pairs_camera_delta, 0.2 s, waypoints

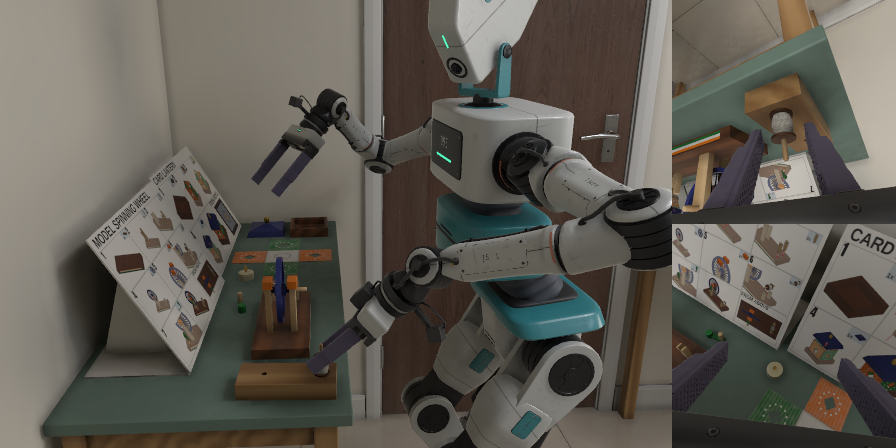R -169 -98 1489, -61 78 -9, -46 -27 85, 128. L -23 225 1031, -65 62 45, -33 30 -90, 48. Base. Camera 1354, -2 -95 -31

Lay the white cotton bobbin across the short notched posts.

L: position x=+0 y=+0 z=+0 rotation rx=+0.3 ry=-0.1 rz=+0.5 grip=-36 | base forward=+0 left=+0 turn_left=+0.0
